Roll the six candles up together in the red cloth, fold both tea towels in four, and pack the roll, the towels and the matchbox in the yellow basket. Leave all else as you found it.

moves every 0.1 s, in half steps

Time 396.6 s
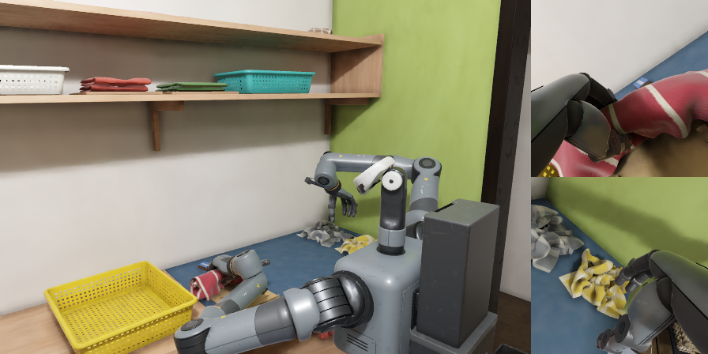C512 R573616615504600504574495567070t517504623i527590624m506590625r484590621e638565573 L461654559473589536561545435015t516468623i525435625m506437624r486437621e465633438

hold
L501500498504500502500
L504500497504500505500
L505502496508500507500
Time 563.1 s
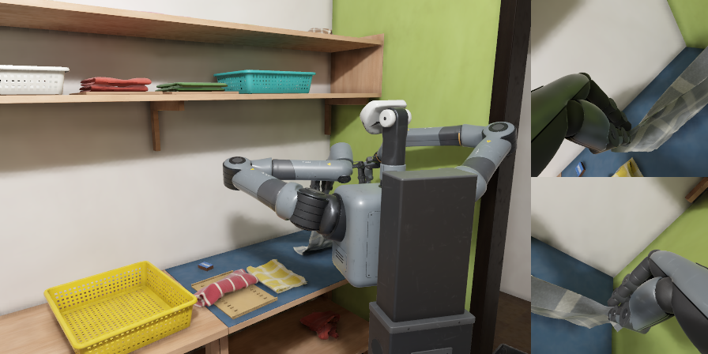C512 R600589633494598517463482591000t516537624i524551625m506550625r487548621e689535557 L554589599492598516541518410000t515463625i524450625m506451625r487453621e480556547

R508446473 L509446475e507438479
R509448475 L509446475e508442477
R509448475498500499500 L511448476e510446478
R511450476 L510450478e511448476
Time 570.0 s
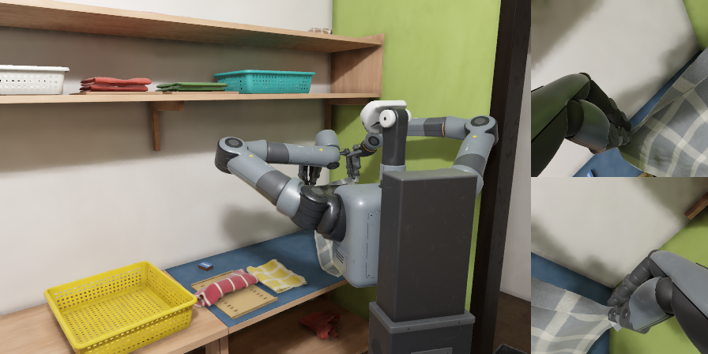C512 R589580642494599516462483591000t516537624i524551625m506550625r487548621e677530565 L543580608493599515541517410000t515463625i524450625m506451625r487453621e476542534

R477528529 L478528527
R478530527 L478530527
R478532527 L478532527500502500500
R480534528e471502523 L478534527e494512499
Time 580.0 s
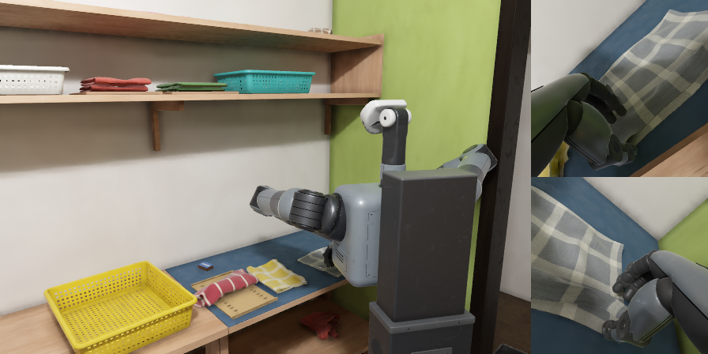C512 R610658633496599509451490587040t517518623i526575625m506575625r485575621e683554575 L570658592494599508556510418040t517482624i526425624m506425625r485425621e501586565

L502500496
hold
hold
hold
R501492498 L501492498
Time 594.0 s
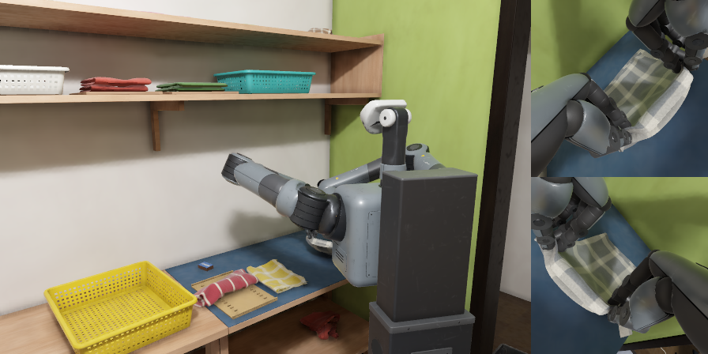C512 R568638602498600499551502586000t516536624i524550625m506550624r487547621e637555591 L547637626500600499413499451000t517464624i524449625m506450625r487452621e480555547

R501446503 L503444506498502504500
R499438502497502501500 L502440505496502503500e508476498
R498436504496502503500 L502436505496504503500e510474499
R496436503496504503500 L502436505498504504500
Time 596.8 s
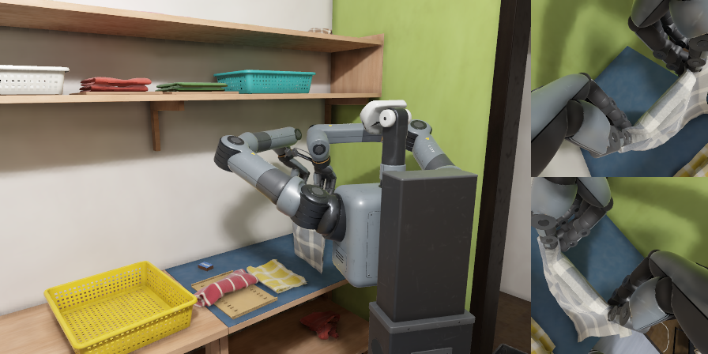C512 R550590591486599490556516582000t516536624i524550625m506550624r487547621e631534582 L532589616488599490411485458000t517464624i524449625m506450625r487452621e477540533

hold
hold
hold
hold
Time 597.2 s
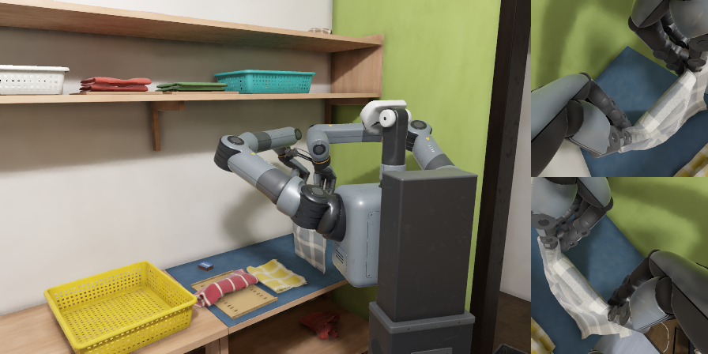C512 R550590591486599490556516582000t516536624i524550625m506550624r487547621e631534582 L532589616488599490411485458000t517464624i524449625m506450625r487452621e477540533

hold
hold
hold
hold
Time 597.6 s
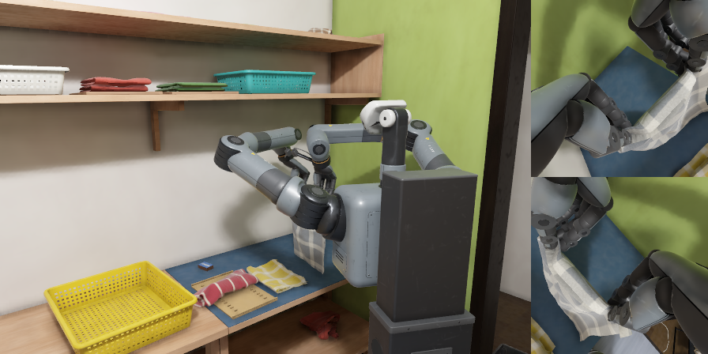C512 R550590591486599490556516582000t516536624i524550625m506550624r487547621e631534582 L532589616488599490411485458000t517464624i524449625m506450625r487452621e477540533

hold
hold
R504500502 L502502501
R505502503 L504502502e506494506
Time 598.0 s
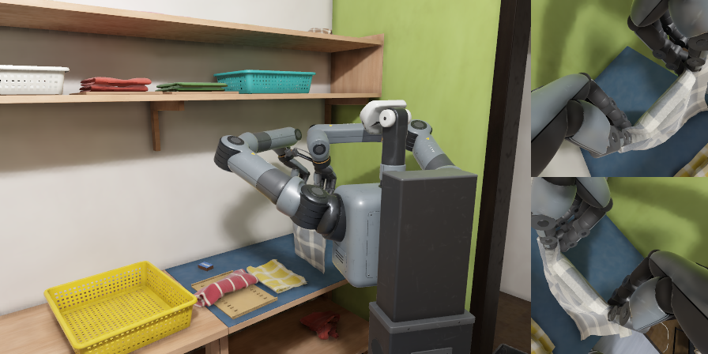C512 R551590592486599490556516582000t516536624i524550625m506550624r487547621e631534582 L532590616488599490411485458000t517464624i524449625m506450625r487452621e477540533

R509504505 L509504505
R512506507499500502500 L513504509499500502500
R517508511 L515508510
R519508515 L518510512
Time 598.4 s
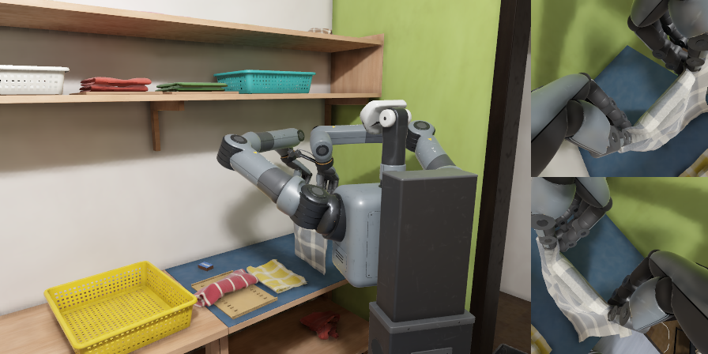C512 R553592593486598490556516581000t516536624i524550625m506550624r487547621e634534582 L534591618487599490411484458000t517464624i524449625m506450625r487452621e479540536

R519510515 L519510515
R522510514 L521510516
R524512515 L523512517501500498500
R526512519501500498500 L524512518
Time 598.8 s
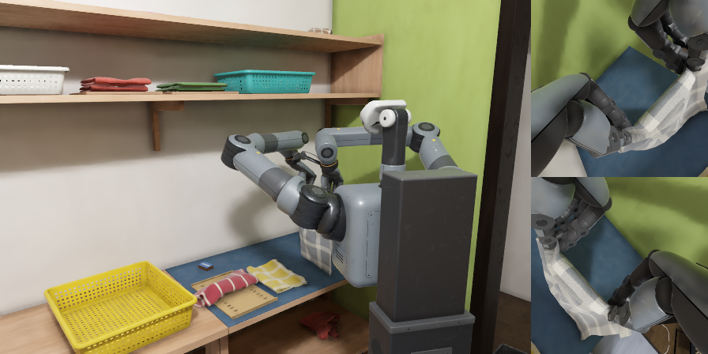C512 R558595597486598490556516581000t516536624i524550625m506550624r487547621e639536583 L539594622488599490411484458000t517464624i524449625m506450625r487452621e481541540

R526512519502500496500 L526512519503500499500
R526512519502500496500 L524514518504500497500e515500518
R524514518502500496500 L524514518503500495500
R526514519503500495500 L525514521506500494500
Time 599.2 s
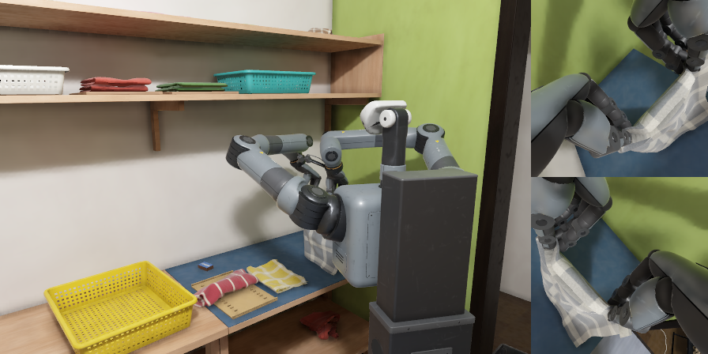C512 R564598601488599492556513582000t516536624i524550625m506550624r487547621e643537584 L545597626490599492410488457000t517464624i524449625m506450625r487452621e484541544

R526514519506500494500 L526516519506500494500
R526516519506500494500 L526516519506500494500
R528518520506500494500 L527518522506500494500
R528518520505500491500 L527520522506500494500
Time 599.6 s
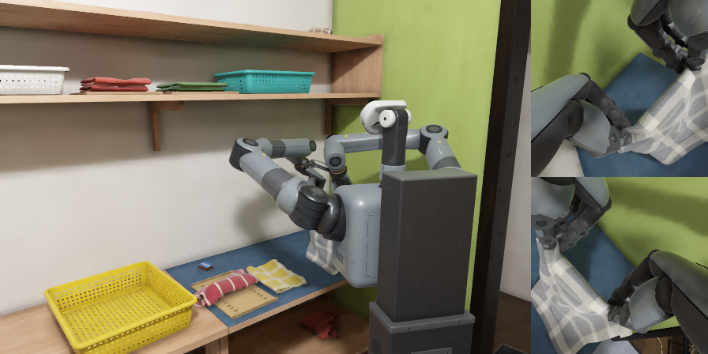C512 R570601606493600496556507582000t516536624i524550625m506550624r487547621e646538584 L551601631495600496410493457000t517464624i524449625m506450625r487452621e486544548

R528522520505500491500 L528522520507500492500
R528524520507500492500 L525524521508500490500e507512516
R528526520507500492500 L525528521508500490500e511512517
R528528520508500490500 L528528520507500492500
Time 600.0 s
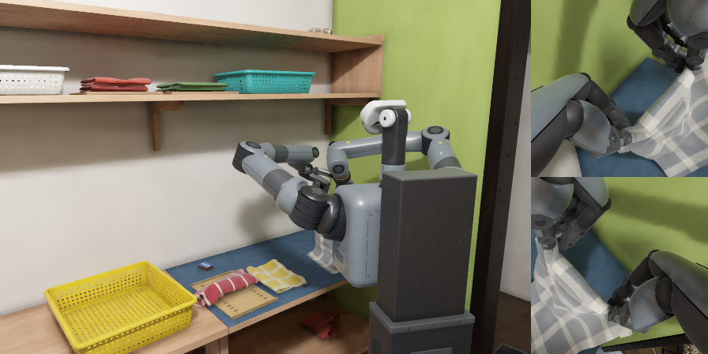C512 R576607611500600500557500582000t516536624i524550625m506550624r487547621e649539584 L557606636501600500410501457000t517464624i524449625m506450625r487452621e489547551

R530528521508500490500 L530530521507500492500
R529528523507500492500 L527530522508500490500
R527530522507500492500 L527530522507500492500
R528530520507500492500 L527530522507500492500
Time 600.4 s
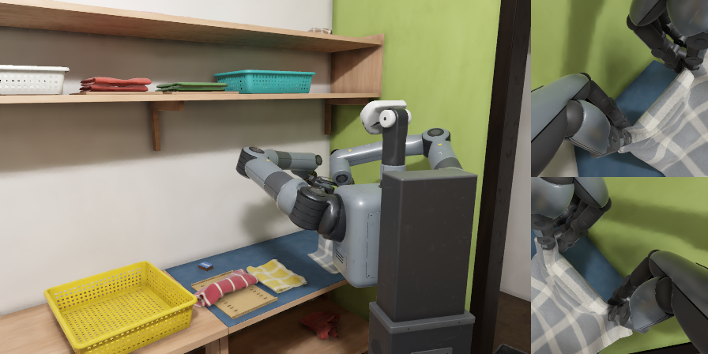C512 R583614616506600505556492582000t516536624i524550625m506550624r487547621e650541585 L564613641507600505410508457000t517464624i524449625m506450625r487452621e491552555

R528530520506500494500 L528530520507500492500
R530530521504500493500 L528530520507500492500
R528528520504500493500 L528528520506500494500
R526526519506500494500 L526526519506500494500e519518520
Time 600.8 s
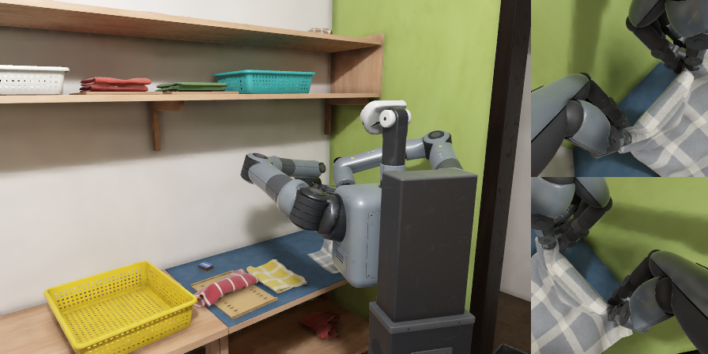C512 R589620621511599509556487582000t516536624i524550625m506550624r487547621e652543586 L570619645512599509411515457000t517464624i524449625m506450625r487452621e494557559

R524524518506500494500 L523524517506500494500e516516516
R524522515505500496500 L521524516505500496500e516516513
R520520513505500496500 L521522516505500496500
R518518512503500495500 L517518514505500496500
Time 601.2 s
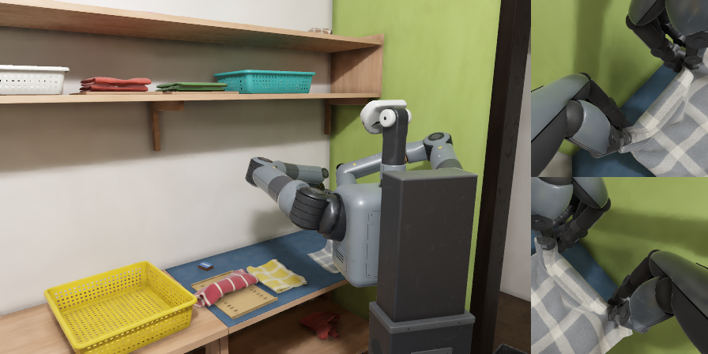C512 R594625624515598512555482581000t516536624i524551625m506550624r487547621e653545586 L575624649516598512411520458000t517464624i524449625m506450625r487452621e498561563

R515514510503500495500 L515514510503500495500
R513512509506500494500 L511512508503500495500
R509508505506500494500 L508508507506500494500
R504504502503500495500 L505504503506500494500
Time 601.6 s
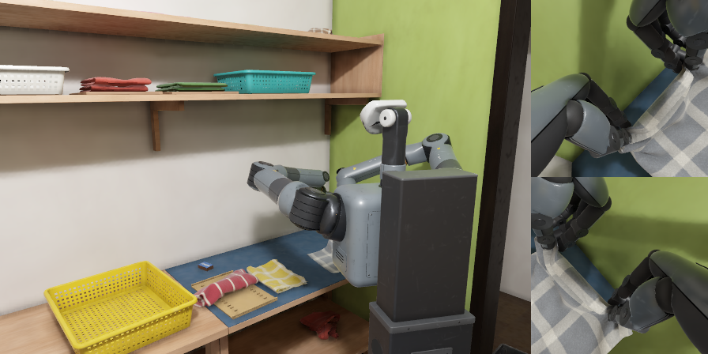C512 R597627626519597515554477581000t516536624i524551625m506550624r487547621e653546587 L577627651520597515412525459000t517464624i524449625m506450625r487452621e499565564

hold
R500500500
hold
hold
R498502499 L500502500499502502500
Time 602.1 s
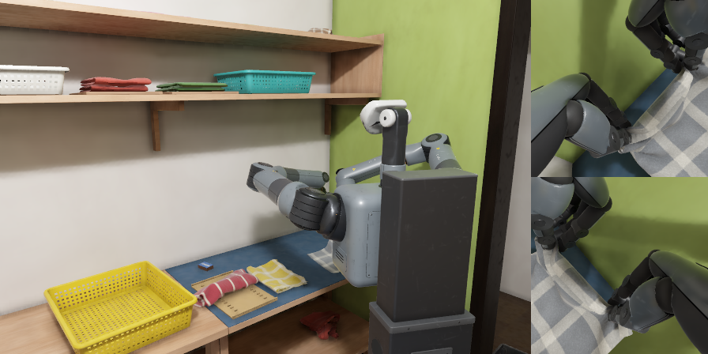C512 R597627626519597515554477581000t516536624i524551625m506550624r487547621e652546587 L578627651521597515412525459000t517464624i524449625m506450625r487452621e498565564

R497506496499504502500 L498506499499504502500
R496514495 L497514496499504502500
R492518493499504502500 L496518495499504502500
R490522490499506502500 L494522494499506502500
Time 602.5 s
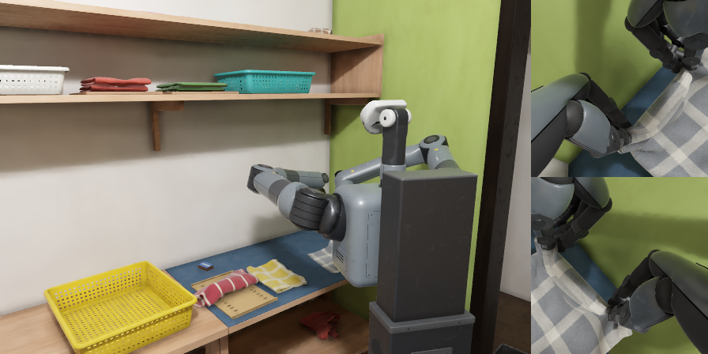C512 R596630625519597514556478579000t516536624i524551625m506550624r487547621e650548588 L577630650520597514411524461000t517464624i524449625m506450625r487452621e498567564

R489524487499506502500 L492524493
R484526487499504502500 L491524491499504502500
R483524486499504502500 L488524489498504504500
R482522483498504504500 L486522488498506504500
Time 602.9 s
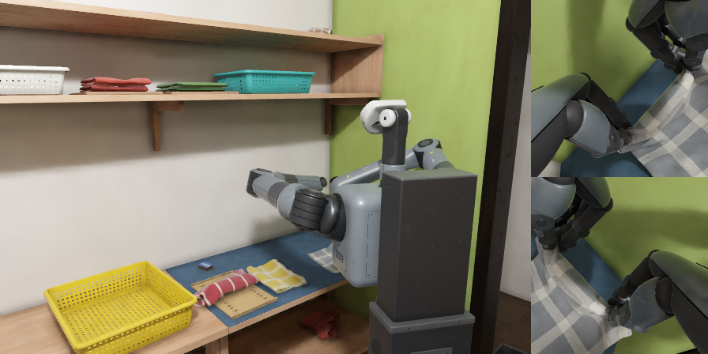C512 R592636622518598512560479577000t516536624i524551625m506550624r487547621e646551590 L575635649519597513409522464000t517464624i524449625m506450625r487452621e497571564

R480520482498504504500 L485520485497506501500
R480518482499504502500 L484518484497504501500e489504494
R478518481499504502500e473510503 L482516483498504504500e487498495
R477516480498506504500 L482514483498506504500e489502494
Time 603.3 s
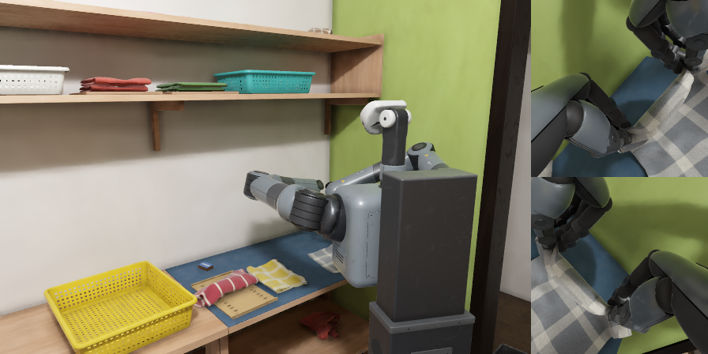C512 R589639619517598511562481576000t516536624i524551625m506550624r487547621e641554591 L572639646518598511408520467000t517464624i524449625m506450625r487452621e495572562

R475516479498506504500 L480514482
R475518479498504504500 L478516481498504504500
R475518479498504504500 L477520480497506505500
R475520479497504505500 L477522480
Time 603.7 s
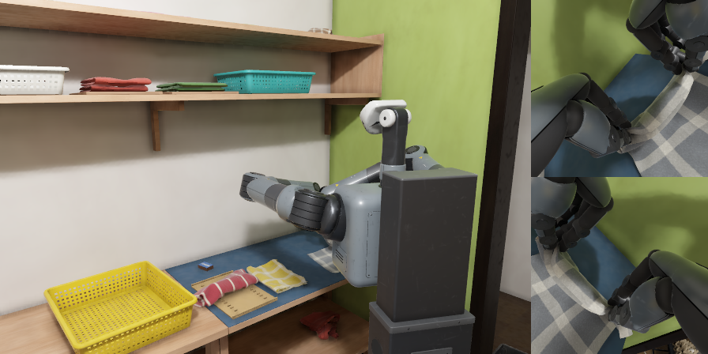C512 R582644614514599509566484573000t516536624i524550625m506550624r487547621e635557592 L566643641515598508406517471000t517464624i524449625m506450625r487452621e492573560

R473524478497504505500 L478522481498504504500
R473524478498502504500 L479524479497504505500
R477524480498502504500 L478524481495504504500
R478526481497502505500 L478524481
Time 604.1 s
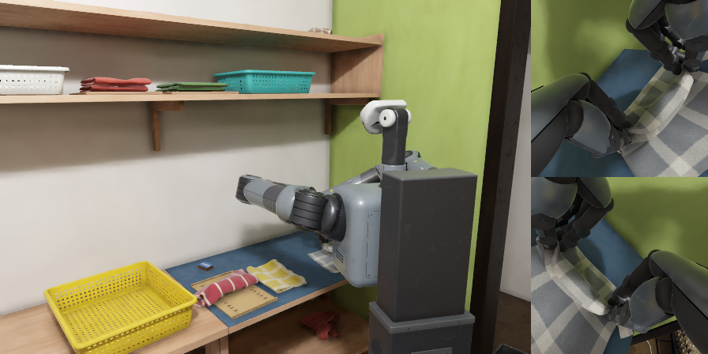C512 R577649609512599507568487572000t516536624i524550625m506550624r487547621e630562592 L561648637513599506405514473000t517464624i524449625m506450625r487452621e489575558

R478524481497502505500 L482524483498502504500e491500495
R481522485498502504500 L483524486
R484522487 L484520487498502504500
R488518489501500503500 L486520488
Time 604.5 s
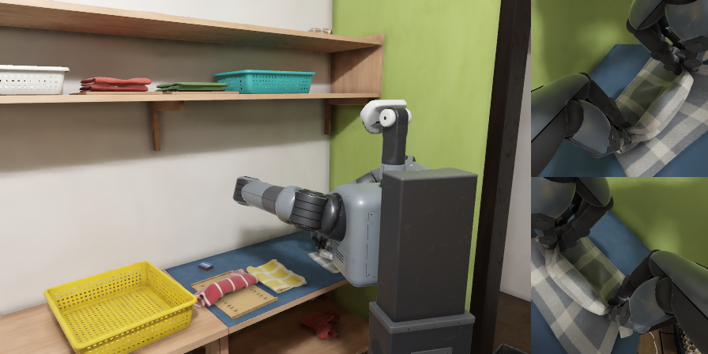C512 R572654606509599505569490571000t516536624i524550625m506550624r487547621e626566592 L557653634510599505404511474000t517464624i524449625m506450625r487452621e487576557

R488516489 L489516492499500502500
R490514492499500502500 L490512492
R492512493 L492510493499500502500
R496508495499500502500 L496510495
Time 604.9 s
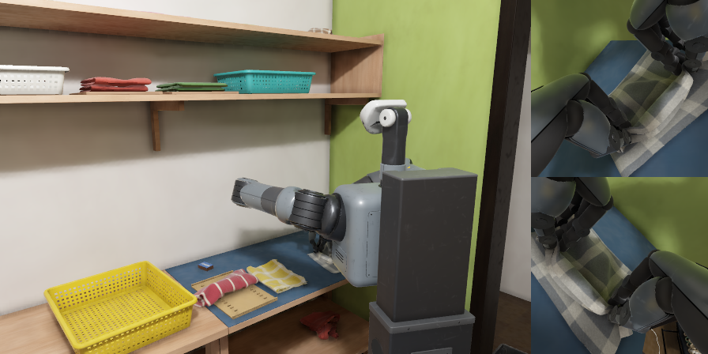C512 R570658604508600505570491571000t516536624i524550625m506550624r487547621e624568592 L555656632509599504404510474000t517464624i524449625m506450625r487452621e486577556

R496506498499500502500 L497508496499500502500
R498504499499500502500 L497504496
L498502499499500502500
hold
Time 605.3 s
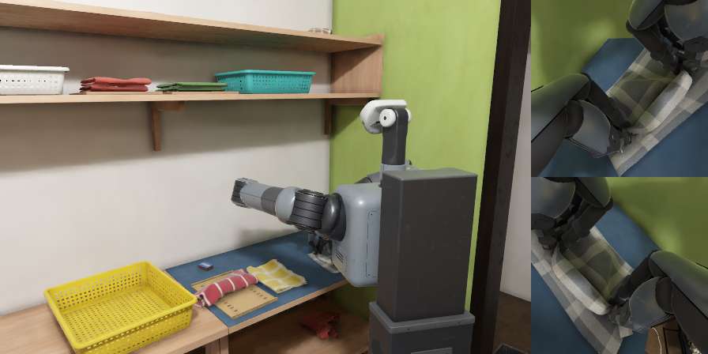C512 R569659604507600504570492571000t516536624i524550625m506550624r487547621e624569592 L554658631508600503404509474000t517464624i524449625m506450625r487452621e486577556

R500500500
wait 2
R498500504 L498500504
R493500508 L495500509
R492502511 L494502511
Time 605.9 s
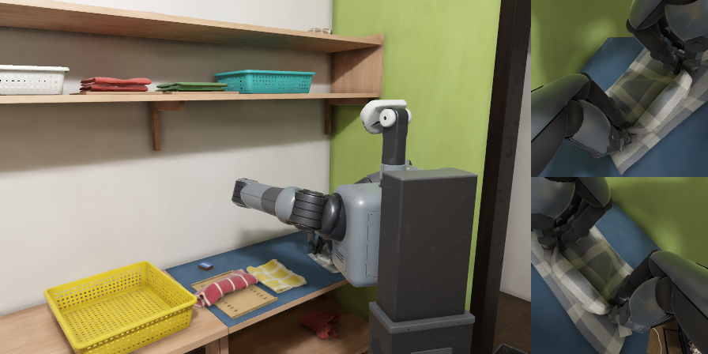C512 R569659604507600504570492571000t516536624i524550625m506550624r487547621e623569592 L554658632508600503404509474000t517464624i524449625m506450625r487452621e486577556

R492502510 L494502511
R496500507
hold
hold
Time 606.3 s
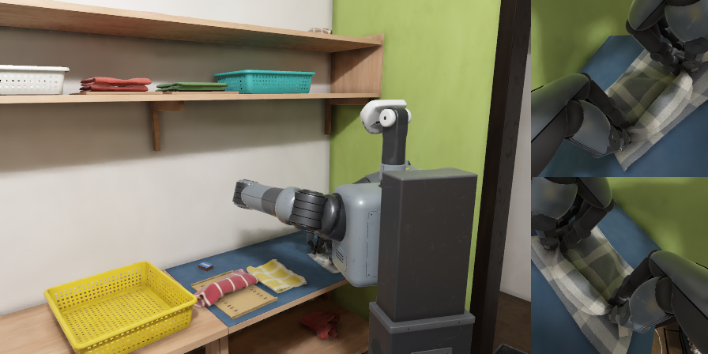C512 R568659606507600504570492571000t516536624i524550625m506550624r487547621e623570592 L553658634508600503404509474000t517464624i524449625m506450625r487452621e487578557

R497500496t503522492i499488495r500501500 L496498500t502481493i499512495m500506497
R496500495t502512495i500497498m500503499r499508501 L494500499t501490496i500503498m500498498r499493501
R496500495t502494499i501514501m500512500r498520502 L494500499t500507500i501486502m500488500r498480502
R496500495t501481500i502523500m500524501r497530501 L494500499t500519500i502475500m500477501r497471501
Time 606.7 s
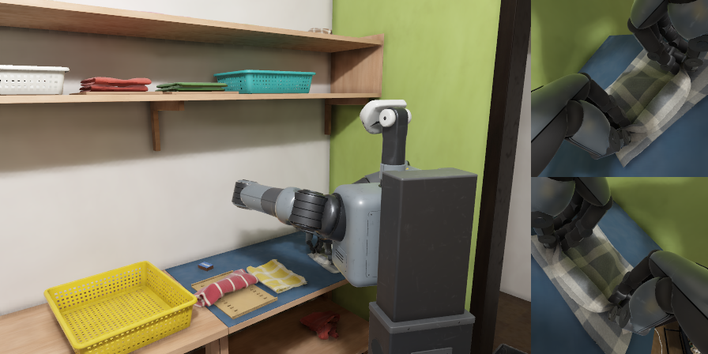C512 R567659605507600504570492571001t516537623i524554625m506555624r487556622e622570592 L552658633508600503404509474001t517463623i524446625m506446624r487444622e486578556

R496500495t501477501i502521500m500519501r498521500 L495498497t500523501i502477500m500482500r498480500
R496498495t500484500i502516499m500515500r499510498 L495500497t500515500i501485498m500486499r499493498
R496498495t500494499i501507499r500503498 L494500499t500506500m500492499r500496498
R496500495t500499500 L494500499t500501500i500498500m500495500
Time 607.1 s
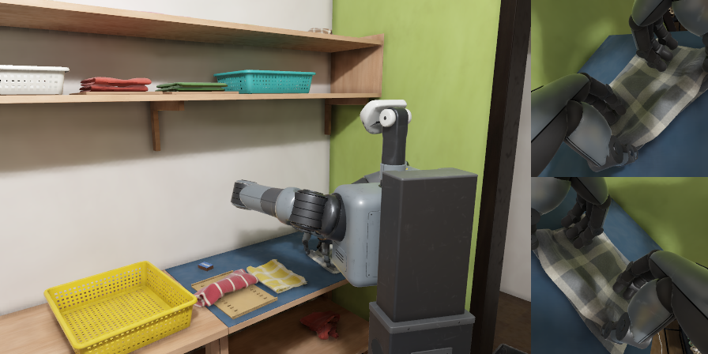C512 R566659604507600504570492571045t517516623i526577625m506577625r485577621e621570592 L551658633508600503404509474045t517484624i526423624m506424624r485424621e485578556

R496500495m500501500r500501500 L494500499
R496500495 L495500497
R496500495 L495498497
R496500495 L494498499e498492499
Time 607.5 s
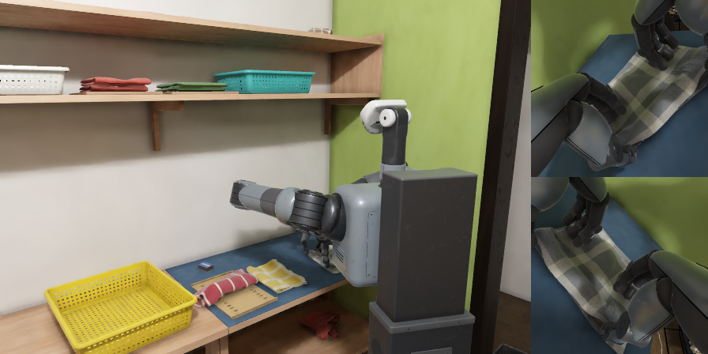C512 R565659603507600504570492571045t517516624i526578624m506578625r485578621e620570591 L549658633508600503404509474045t517484624i526422625m506423624r485422621e484578555

R496500495 L494500499
R496498495 L495500497
R496498495 L495500497
R496500495 L495500497
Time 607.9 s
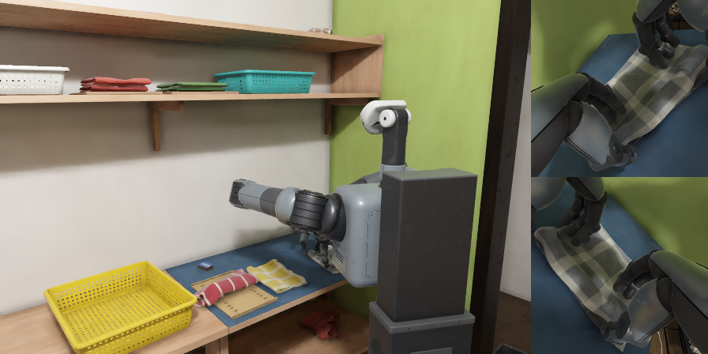C512 R564659602507600504570492571045t517516624i526578624m506578625r485578621e619571591 L548658632508600503404509474045t517484624i526422625m506423624r485422621e484577555

R497500496 L496500498
hold
hold
R499492497 L498490499
R498482495 L496480500
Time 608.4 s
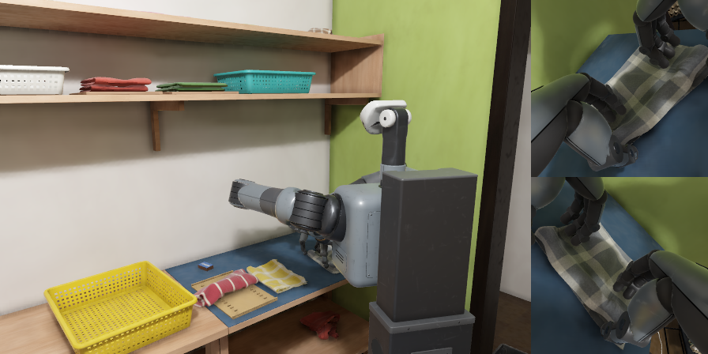C512 R564658602507600504570492571045t517516624i526578624m506578625r485578621e619570591 L548657632508600503404509474045t517484624i526422625m506423624r485422621e483577554

R499470490 L494470499
R498460487 L492462498
R498456487 L490456497
R499458490e502466496 L490458497
